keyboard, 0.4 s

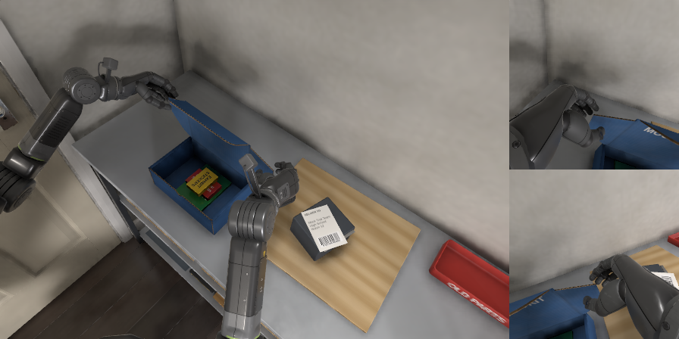R 64 656 464, -26 62 75, 95 0 33, 32, tips 15 23 124, 21 70 126, 4 70 126, -13 71 122, -27 73 109. L -208 657 696, 78 61 -14, -18 0 -98, 32, tips 15 -23 124, 21 -70 125, 4 -71 125, -13 -71 121, -28 -72 109. Base. Camera 856, 3 81 58, 100 -4 0

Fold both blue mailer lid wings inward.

R> d1 s1 L> r1 s1 x1
